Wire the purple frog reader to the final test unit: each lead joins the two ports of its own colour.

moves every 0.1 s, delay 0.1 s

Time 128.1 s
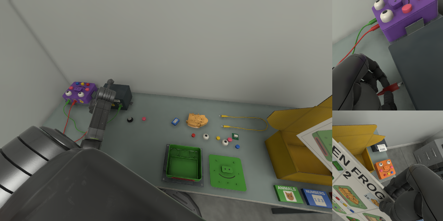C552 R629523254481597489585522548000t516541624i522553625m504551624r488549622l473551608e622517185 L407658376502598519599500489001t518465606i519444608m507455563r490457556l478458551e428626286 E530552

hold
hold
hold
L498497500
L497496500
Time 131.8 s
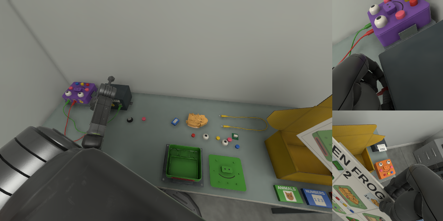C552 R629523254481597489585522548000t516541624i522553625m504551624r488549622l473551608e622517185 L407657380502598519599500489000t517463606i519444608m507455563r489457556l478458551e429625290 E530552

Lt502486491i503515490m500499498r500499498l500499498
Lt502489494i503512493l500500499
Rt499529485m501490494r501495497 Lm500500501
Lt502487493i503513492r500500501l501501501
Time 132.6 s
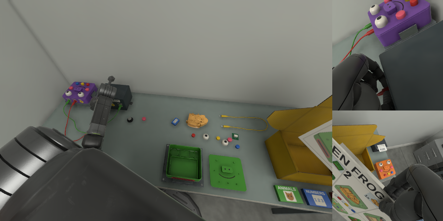C552 R629523254480597489585523548000t516540624i522553625m505551624r488548622l473551608e622518185 L407657380502598519599500489000t517464606i519444608m507454562r490457556l478458550e429625290 E530552

Lt503477484i505522483
Lt504476483i506523482
hold
hold
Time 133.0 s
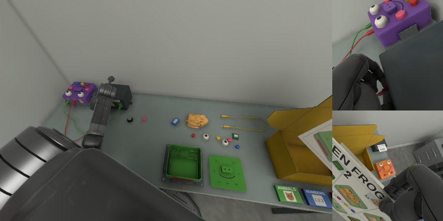C552 R629523254480597489585523548000t516540624i522553625m505551624r488548622l473551608e622517185 L407657380502598519599500489000t517464606i519445608m507454562r490457556l478458550e429625290 E530552

L499500500t502487493i503513492
L499501501t500501500i500501500
Li500499500
L500501501t500501500i500498500
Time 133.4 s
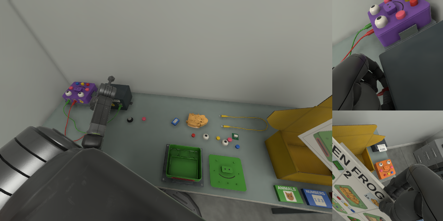C552 R629523254480597489585523548000t516540624i522553625m505551624r488548622l473551608e622517185 L407657380502598519599500489000t516465606i518444609m507454562r490457556l478458550e429625290 E530552

Lt500502500i500498500
Lt500503500i500498499
Lt500507502i499492499m500501504r500502504l501502502
Lt501507500i499494499m500501506r500501503l501502505
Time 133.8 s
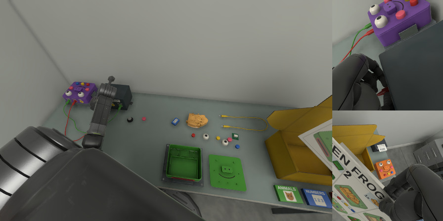C552 R629523254480597489585523548000t516540624i522553625m505551624r488548622l473551608e622518185 L407657380502598519599500489004t516467606i518442609m507454562r490457556l478458550e429625291 E530552

Lt501502500m500500506r500502507l500501504
L500497500t501498499m500500506r500501504l500501506
L500494499m500501505r500500503
L501489497i500501500m500501504r500500502e495498499
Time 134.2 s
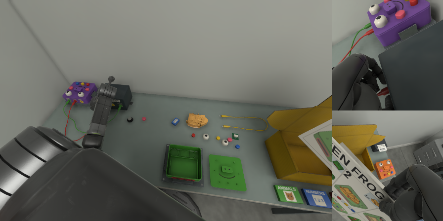C552 R629523254480597489585523548000t516540624i522553625m505551624r488548622l473551608e622518185 L408657380502598519599500489012t517472607i518435608m507455570r490459562l478461556e429625291 E530552

L503485495500501500500i500501500r500500502l501500502
L511480492500503500500i500500501r500500502
L521478489500506500500t500501500i500499500r500500502
L535478484501510500500r500501501
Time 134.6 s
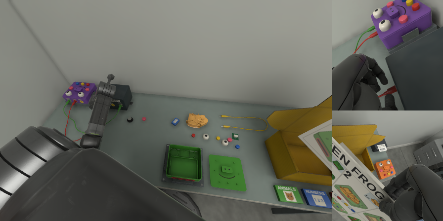C552 R629523254481597489585522548000t516540624i522553625m505551624r488548622l473551608e622518185 L409652379503598519599500488009t518470606i518436608m507456574r490459565l479461560e428624290 E530552

L546479480501513500500
L556481478501515499500e507507483
L561482476500517499500e507506485
L563483477501518499500e509506488
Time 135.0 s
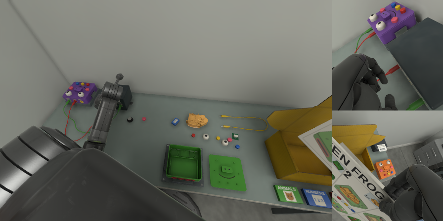C552 R629523254480597489585523548000t516540624i522553625m505551624r488548622l473551608e622518185 L426644371506598520596500472011t517471606i518435608m507456574r490460566l479461560e430627284 E530552

L565485477501518499500e512506491
L565487480501518499500e515505495
Rt500530485i497478489r501497498 L566489482500518499500e518504499
L567492485501518499500e520504503
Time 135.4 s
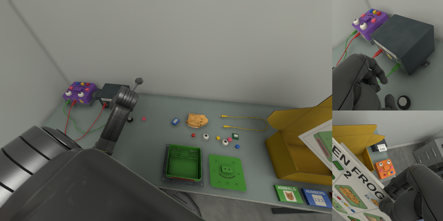C552 R629523254480597489585523548000t516540624i522553625m505551624r488548622l473551608e622517185 L451638362511597519587500450011t517471606i518435608m507456574r490460566l479461560e434629280 E530552

L569496487501518499500e523504505
L569499490501518499500e525503506
L570500491500518498500e528502507
Rr500498499 L569500492500518498500
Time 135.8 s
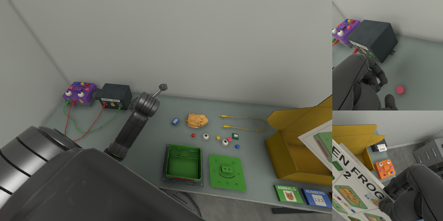C552 R629523254480597489585523548000t516540624i522553625m505551624r488548621l473551608e621517185 L477635357516597518572501431011t517471606i518435608m507456574r490460566l479461560e442630282 E530552

L569500492501518498500
L569500492501518498500
L569500492500518498500e532497509
L568501493500518498500e531496511
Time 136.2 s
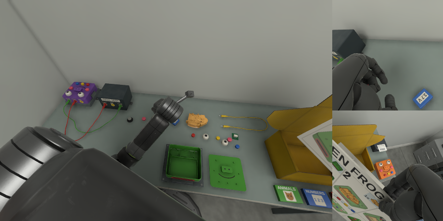C552 R629523254480597489585523548000t516540624i522553625m505551624r488549622l473551608e621517185 L505636353521597514554500416011t518471606i518435608m507456574r490460566l479461560e454631284 E530552

L569504495501518498500e531494511
L568509497501518498500e530493510
L567513500500518498500e522489523
L566518504500518498500e514483539
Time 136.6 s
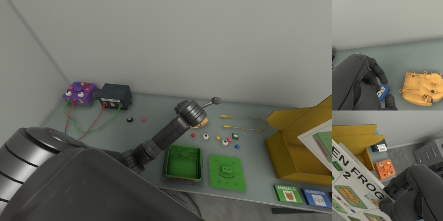C552 R629523254480597489585523548000t516540624i522553625m505551624r488549622l473551608e621517185 L532637351525596509532500405011t518471606i518435608m507456574r490460566l479461560e466629289 E530552

L565522508500518498500e511476550
L563525510500518498500e517475541
L561526510499517498500e528478525
L557524508499516498500e533482512
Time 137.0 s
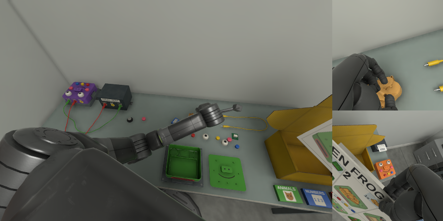C552 R629523254480597489585523548000t516540624i522553625m505551624r488549622l473551608e621517185 L555644352528596504512501401011t518471606i518435608m507456574r490460566l479461560e473621304 E530552

L551519506500514498500e532482509
L538514505500511498500e524482511
L525509505500507498500e515483513
L513506504500504498500e508488511
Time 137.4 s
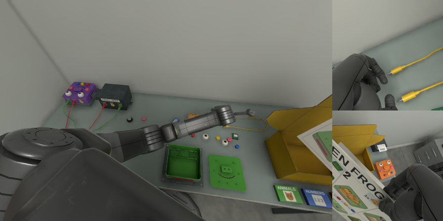C552 R629523254480597489585523548000t516540624i522553625m505551624r488549622l473551608e621517185 L578653354529596497490500401011t518471606i518435608m507456574r490460566l479461560e484613309 E530552

hold
hold
hold
hold
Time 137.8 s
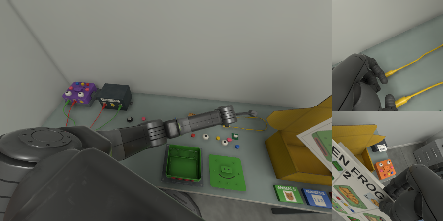C552 R628523254480597489585523548000t516540624i522553625m505551624r488549622l473551608e621517185 L582655355530595496486500401011t518471606i518435608m507456574r490460566l479461560e486610311 E530552

hold
hold
L498498500
hold
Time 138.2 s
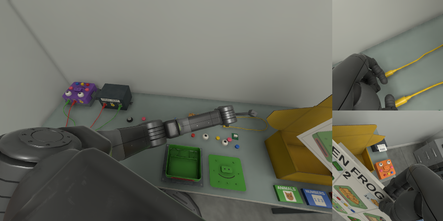C552 R629523254480597489585523548000t516540624i522553625m505551624r488549622l473551608e621517185 L582655355530595496486500401011t518471606i518435608m507456574r490460566l479461560e486610311 E530552

L498498500
hold
hold
hold
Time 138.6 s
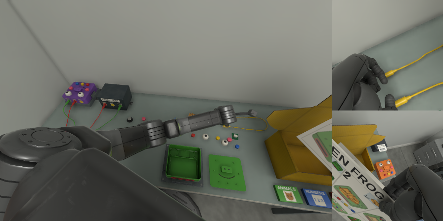C552 R629523254480597489585523548000t516540624i522553625m505551624r488549622l473551608e621517185 L582655355530595496486500401011t518471606i518435608m507456574r490460566l479461560e486610311 E530552

L499503498500499500500
L500507496e503498500
L502515493500498500500e505497501
L504519492500497500500e507495502
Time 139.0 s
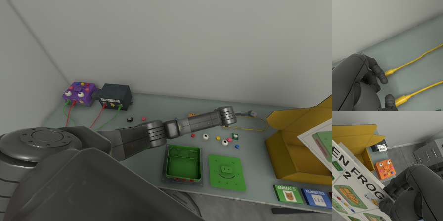C552 R629523254480597489585523548000t516540624i522553625m505551624r488549622l473551608e621517185 L582656355530595496487500401011t518471606i518435608m507456574r490460566l479461560e486611311 E530552

L503523492499496500500e508496501
L502520493e507495501
L500515497e505495502
L500509499e504496502
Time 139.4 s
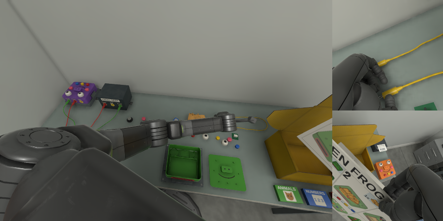C552 R629523254480597489585523548000t516540624i522553625m505551624r488549622l473551608e621517185 L583664352530595497491499400011t518471606i518435608m507456574r490460566l479461560e488609312 E530552

L499504500e502498501
Le501499500
hold
Lt500498500i500502500
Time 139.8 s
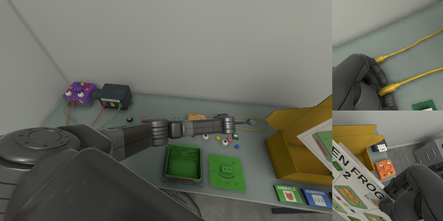C552 R629523254480597489585523548000t516540624i522553625m505551624r488549622l473551608e621517185 L584667352531595497491500400011t518471606i518435607m507456574r490460566l479461560e489608313 E530552

Lt500496500i500505500
Le501497503
Lt500497501i501504501
Li501504501
L498500500500499500500t500498500i501505500
